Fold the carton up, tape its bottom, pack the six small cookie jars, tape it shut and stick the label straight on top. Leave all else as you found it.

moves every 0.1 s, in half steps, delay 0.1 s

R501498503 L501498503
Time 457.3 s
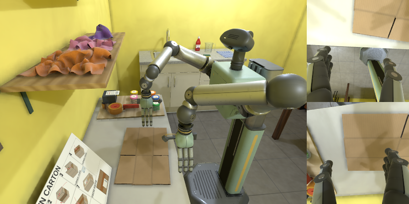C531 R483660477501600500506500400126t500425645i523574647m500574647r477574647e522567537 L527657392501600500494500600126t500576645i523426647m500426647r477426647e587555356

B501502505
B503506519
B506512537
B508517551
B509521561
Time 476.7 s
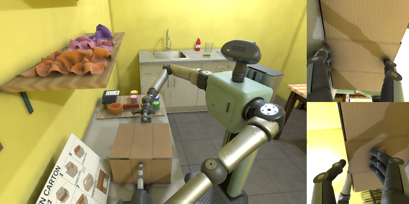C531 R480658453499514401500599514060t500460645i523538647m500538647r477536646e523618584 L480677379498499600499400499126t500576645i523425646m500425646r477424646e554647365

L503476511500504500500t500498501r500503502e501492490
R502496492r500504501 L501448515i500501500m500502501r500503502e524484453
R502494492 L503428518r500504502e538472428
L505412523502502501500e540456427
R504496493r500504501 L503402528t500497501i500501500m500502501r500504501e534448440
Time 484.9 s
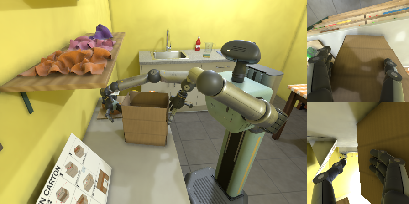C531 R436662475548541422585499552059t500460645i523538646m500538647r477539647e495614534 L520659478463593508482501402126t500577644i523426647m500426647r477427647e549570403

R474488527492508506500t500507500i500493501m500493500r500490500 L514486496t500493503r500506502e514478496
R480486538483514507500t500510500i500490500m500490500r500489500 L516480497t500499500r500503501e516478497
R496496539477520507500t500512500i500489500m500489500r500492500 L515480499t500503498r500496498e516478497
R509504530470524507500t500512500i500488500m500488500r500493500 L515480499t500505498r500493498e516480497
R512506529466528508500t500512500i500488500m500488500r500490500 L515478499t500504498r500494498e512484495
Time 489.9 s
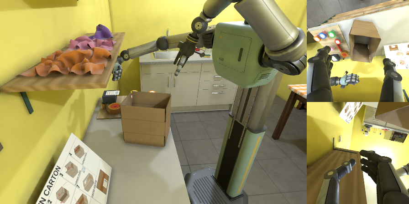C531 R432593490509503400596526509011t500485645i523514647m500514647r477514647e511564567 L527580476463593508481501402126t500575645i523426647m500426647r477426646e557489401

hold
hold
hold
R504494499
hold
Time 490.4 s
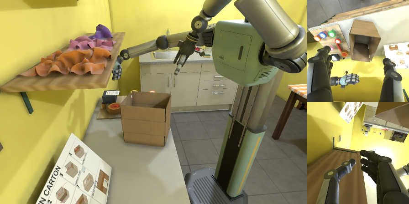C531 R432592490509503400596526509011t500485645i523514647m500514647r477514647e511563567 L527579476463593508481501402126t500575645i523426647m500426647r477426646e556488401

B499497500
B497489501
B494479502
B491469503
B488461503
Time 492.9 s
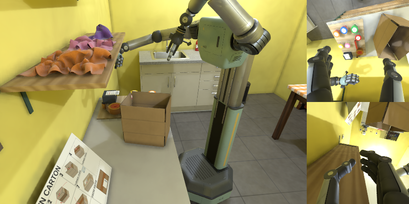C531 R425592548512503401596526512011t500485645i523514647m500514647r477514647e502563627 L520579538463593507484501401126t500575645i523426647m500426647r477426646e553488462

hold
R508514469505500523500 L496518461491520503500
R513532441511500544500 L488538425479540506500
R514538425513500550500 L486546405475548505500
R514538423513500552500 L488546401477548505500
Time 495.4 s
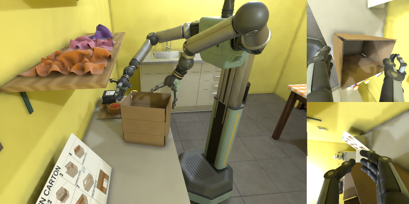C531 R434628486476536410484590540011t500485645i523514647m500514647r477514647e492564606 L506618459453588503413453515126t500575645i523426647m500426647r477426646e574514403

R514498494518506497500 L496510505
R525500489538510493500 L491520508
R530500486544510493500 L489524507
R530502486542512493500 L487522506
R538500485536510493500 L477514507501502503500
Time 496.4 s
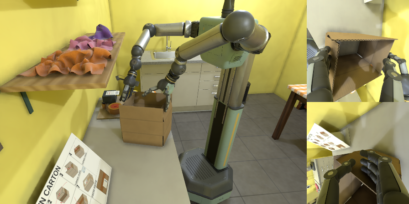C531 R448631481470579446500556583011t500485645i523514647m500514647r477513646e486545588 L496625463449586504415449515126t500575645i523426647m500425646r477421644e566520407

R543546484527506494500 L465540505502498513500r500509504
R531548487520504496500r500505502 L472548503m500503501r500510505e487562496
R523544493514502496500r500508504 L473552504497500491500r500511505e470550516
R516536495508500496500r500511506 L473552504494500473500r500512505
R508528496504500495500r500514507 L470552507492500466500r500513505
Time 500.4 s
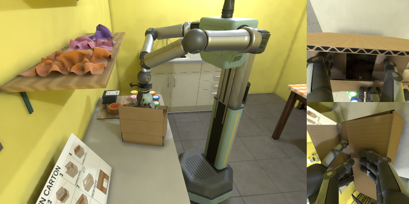C531 R473641487490574434512567573011t500482646i523511646m500511646r477512646e489556603 L480648466499600495402500517126t500576644i523426647m500426647r477426647e538538439

R504518501i500505502m500505502r500504502 Lt500499501
Rr500505502
Ri500506502m500506502
Lt500498501
Ri500506501m500506501r500505501 Lr500499500
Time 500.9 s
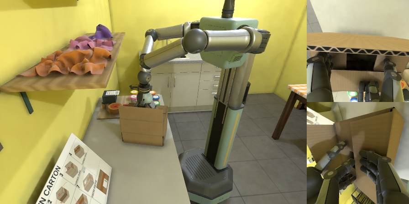C531 R473644486490574434512567573010t500484645i523512646m500512646r477512646e489558602 L480648466499600495401500517126t500576645i523426647m500426647r477426647e538538439

L506480500
R503514503m500506501r500505501 L507436504
Ri500506502r500506502 L506402506t500499500
Ri500507502 L505390504t500500499e515426499
Rm500507502 L507402485501500504500t500497499i500504500m500503499r500504500e526434479
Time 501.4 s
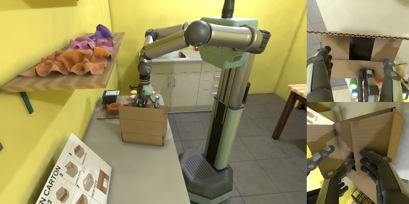C531 R473644486490574434512567573011t500484645i523513646m500513646r477513646e489557602 L481636467499600495402499517126t500575646i523426647m500426647r477425647e540530437

L506420454505500512500t500494500i500507500m500507500r500508500
L509444421508498521500t500491500i500510500m500509500r500510500
L508466397510498528500t500490500i500510500m500510500r500510500
Ri500507502 L510488392512500529500t500491500i500510500m500510500r500510500
L511502394511500531500t500492500i500510500m500510500r500511500
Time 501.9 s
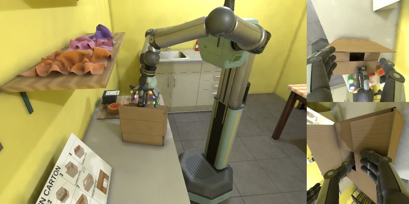C531 R473644486490574434512567574012t500484645i523514646m500514647r477514647e489557602 L482616449481598501403481516109t500564645i523439647m500438647r477438647e555518419

Rr500505501 L511528434509500526500t500494500i500511500m500510500r500510500
L511562497504500514500t500494500i500511500m500510500r500510500e517540474
L509566543501500504500t500493499i500511499m500510499r500511499e482532505
L509532557t500492499i500511499m500510499r500511499
L512506554t500492499i500505500m500510500r500510500
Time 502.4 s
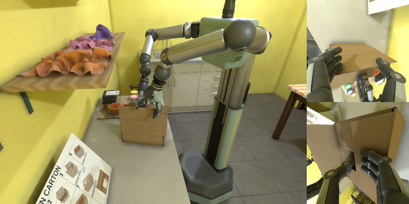C531 R473643486489575434511567574012t500484645i523514647m500514647r477514647e489557602 L485627442466594506407466515087t500556646i523453647m500451647r477452647e567526404

L516502554t500491499i500505500m500505500r500505500
Ri500505501 L518506554t500491500i500504500m500505500r500505500
L516514554t500490500i500503500
Rr500503501 L516522554t500497500m500502500
Ri500503501m500503501 L520526550t500497500r500505500
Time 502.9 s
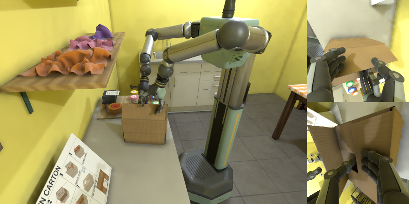C531 R473643487489575435512566574014t500484645i523516647m500515647r477515647e489557602 L490630456466594505407466516064t500543645i523461646m500461646r477458646e563527407

Rr500502501 L523530545t500497500i500502500m500502500r500501500
L526536538t500490499i500506500m500505500r500502500
Ri500503501m500503501 L526536536t500482497i500509499m500509499r500504500
Ri500503501m500503501 L523530539t500500501i500499500m500499500r500496501e480516517
L520520542t500505501r500493502e476510524
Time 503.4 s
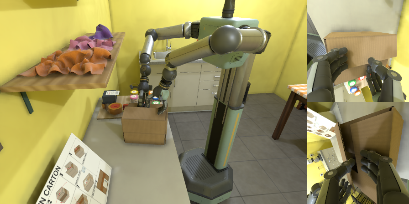C531 R473643486489575435512566574013t500484645i523514647m500514647r477514647e489557602 L495638466466594505407466515047t500532644i523468646m500467646r477469645e558532410

L520514548r500490502e475508526
Rr500503501 L514514540r500490502
L508518521m500497501r500497501
L503520505m500496501r500501500
Ri500504501 L501520498m500495501r500503499
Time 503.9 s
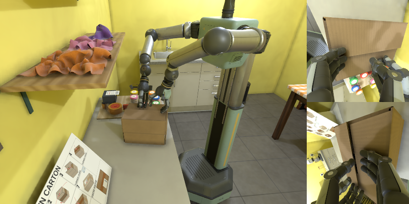C531 R473644486490575434512567574012t500484645i523514647m500514647r477513647e489557602 L498641475466594505407466515056t500539645i523463646m500465646r477459647e553534415

L501516498m500495501
Li500499501m500494501
L501510498
Li500498501r500500501
Lm500493500
R501510503 Li500497501
R501498503 Lm500493500
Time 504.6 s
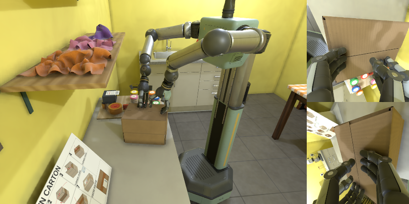C531 R473644486489575434512567574012t500484645i523514647m500514647r477513647e489557602 L499643475467594506407466515058t500539645i523463646m500464647r477462646e553535416

R498482520501508496500t500498499i500507501m500507501r500507500 Lm500493501r500500501
R490462549502520486500t500494499i500511500m500511500r500509499 Li500496501
R481460565505534477500t500491499i500508499r500508499
R475480564508548467500t500488500i500508499m500508499r500508500e507474530 Lr500500501
R470494553510556461500t500488500i500508499m500508499r500509500
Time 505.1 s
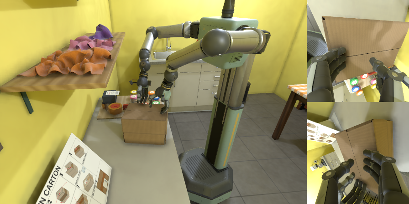C531 R470638495487578438529563572025t500480645i523523647m500523647r477522646e491554609 L498643475467594506407467515060t500539645i523462646m500462646r477462646e553535416

R468502547511558459500t500491500
R469504545513560458500t500494500i500504500
R469504545513560458500
R471504545511560459500
R470508547510560461500 Li500496501
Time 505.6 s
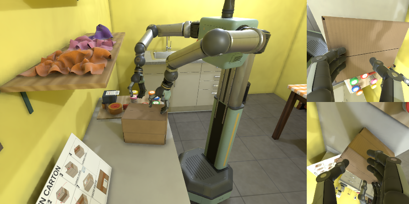C531 R461638510489588454583534545045t500468645i523530646m500531646r477531647e491550610 L498643475467594506407466515060t500539645i523462647m500462647r477462647e553535416

R470512549511562466500
R467516550510566468500e495502488
R468522553509568473500e501506498
R470526555509570480500e504514506 Lr500501501
R472532556509570486500e506516508
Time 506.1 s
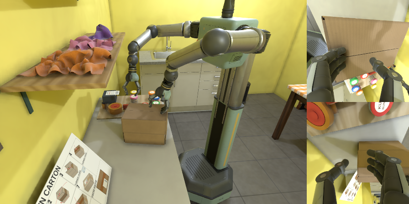C531 R453642524494594467599502488046t500468645i523531646m500531646r477531647e491551610 L498643475467594506407466515060t500539645i523462647m500462647r477462647e553535416

R472536556507570490500e504518506
R471538558509572492500e502518501
R469538557509574492500
R470538555509572492500
R470538555508572494500
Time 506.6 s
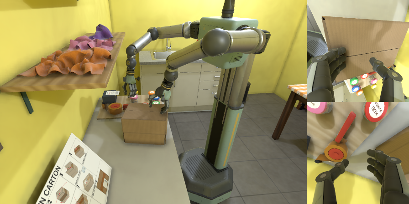C531 R444652541487597481569496428046t500468645i523531646m500531646r477531647e492556612 L498643475467594506407466515060t500539645i523463647m500462647r477462647e553535416

R472544554508570494500 Li500495500
R473550550508564494500
R477554539506550496500
R489556520503526497500
R498542506502508501500
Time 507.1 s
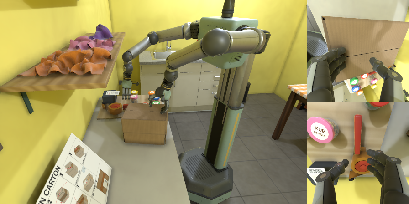C531 R436665555486599497515499401046t500468645i523531646m500531646r477531647e492564607 L498643475467594506407467515060t500539645i523462647m500462647r477462647e553535415

Lr500501500
R503502499 Lr500501500
Lr500500499
Lr500499500
R502512494500502500500 Lr500499500
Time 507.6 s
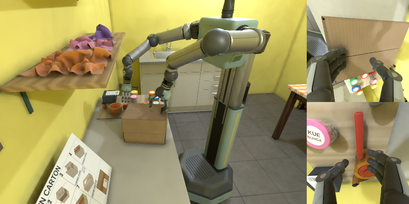C531 R436671556486599498512500401046t500468645i523531646m500531646r477531647e492567605 L498643475467594506407466515060t500539645i523462646m500462646r477463647e553535416

R506538489500504500500e497516472
R508552488500506500500
R504546493 Li500496501
R504538495t500503500i500497500m500497500r500497500 Lm500496501
R503532499t500505500i500495500m500495500r500495500
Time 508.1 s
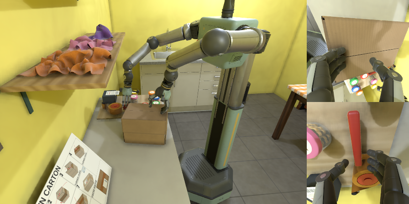C531 R437681554486599499508500400046t500468645i523531646m500531646r477531647e492571600 L498643475467594505407466515060t500539645i523462646m500461646r477462646e552535416

R503522499
Rt500504500i500498500m500498500r500498500
Rt500513497i500494499m500494499r500494499
Rt500502500i500498500m500498500r500498500
Rt500503500i500496500m500496500r500495500
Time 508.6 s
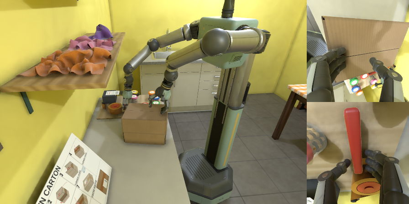C531 R437686554486599499508500400034t500474644i523526646m500526646r477526646e493574598 L498643475467594505407466515060t500539645i523462646m500461646r477462646e552535416

Rt500502502i500496501m500497501r500496501 Lm500496501
Rt500503501m500496501
Rt500504500i500495500m500496500r500495500
Rt500505500i500495500m500495500r500494500
Rt500505500i500495500m500494500r500494500 Lr500499500
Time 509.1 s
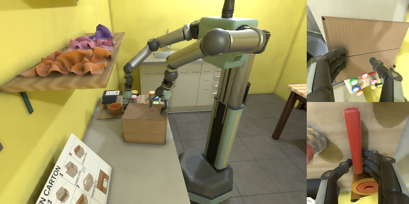C531 R437686554486599499508500400025t500479645i523520647m500521647r477520647e493574598 L498643475467594505407466515060t500539645i523462646m500462646r477462646e552535416

Rt500501500i500495500r500498500
Ri500500499m500498500r500500499 Lm500497501
Rt500514495i500494498m500494498r500492497
Rt500526488i500488495m500489495r500486495
Rt500533482i500483493m500484493r500482493 Lr500498501
Ri500483493m500484493r500482493
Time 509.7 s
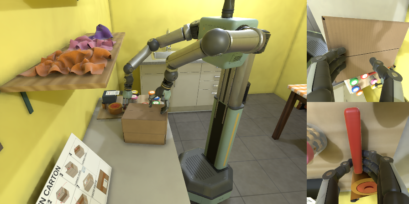C531 R437686554486599499508500400016t500482645i523516646m500516647r477516647e493574598 L498643475467594505407466515060t500539645i523462646m500462646r477462646e552535416

hold
Rm500484493 Li500496501
Rt500530483i500482493
Lr500498500
R503496499498500499500 Lm500497501
R504482506482500492500
R508468515464502486500
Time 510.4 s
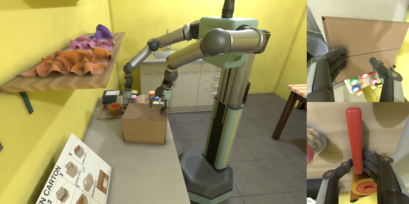C531 R437686554486599498508499400016t500483644i523516646m500516646r477516646e493574598 L498643475467594505407466515060t500539645i523462647m500462647r477462647e552535416

R508460521457502484500
R508458521455502483500t500529485m500482493r500480492
R506458521454504481500 Lr500497500
R507462519456504482500
R504464520455506483500
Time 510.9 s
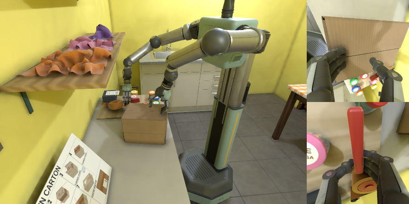C531 R439677558501592462502462408015t500484644i523517647m500517647r477517647e497572614 L498643476467594505407466515060t500539645i523462647m500462647r477462647e552535416

R503470522455508483500 Lm500498501
R503472524455510483500
R505474523455510483500 Li500495501
R504474520457510484500e497526470
R505472518457512482500e498530466
